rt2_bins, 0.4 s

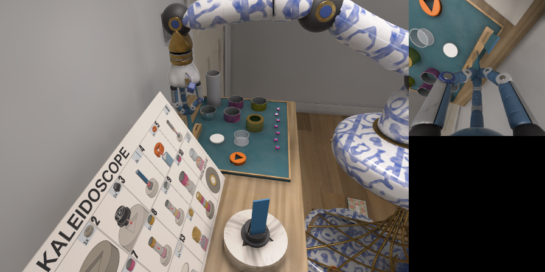R 603 307 957, 0 0 -100, 92 38 0, 0, tips 0 -10 146, 6 4 146, -6 4 146. Base. Camera 158 806 1364, 49 -63 -61, -81 -58 -5

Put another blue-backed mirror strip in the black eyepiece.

0 99 129 153 129 128 88 255 128 128 128 128 128 128 128 128 128 128 128 128
